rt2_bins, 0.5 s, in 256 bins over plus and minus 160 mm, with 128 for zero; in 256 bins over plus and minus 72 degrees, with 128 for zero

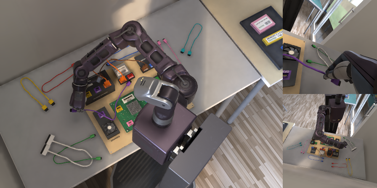R 406 70 139, 2 8 -100, -55 83 6, 0, tips 13 35 106, 14 47 107, 5 38 53, -9 36 47, -18 35 42. Base. Camera -110 361 1583, 23 -33 -92, -77 -64 3

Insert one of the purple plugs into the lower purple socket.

0 128 139 70 122 137 126 255 128 128 128 128 128 128 128 128 128 128 128 128 128 128 128 128 128 128
